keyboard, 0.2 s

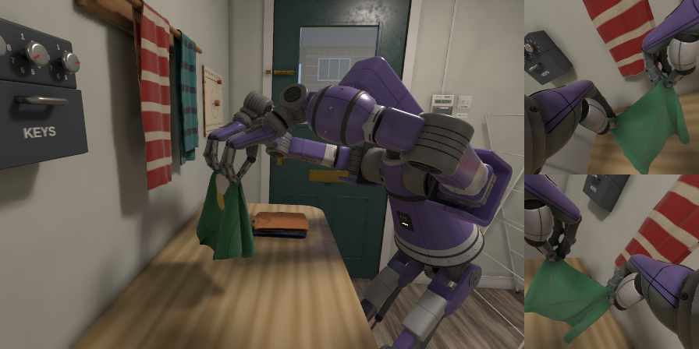R -115 148 769, -12 98 -13, -84 -17 -52, 1, tips 14 43 122, 22 57 126, 4 59 125, -12 52 122. L -59 148 650, -19 98 5, 94 17 28, 0, tips 16 -42 123, 16 -58 126, 4 -56 125, -13 -50 122. Base. Camera 449, 0 21 98, 100 -2 0

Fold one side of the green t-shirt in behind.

R> x1 B -19 -1 -3.6
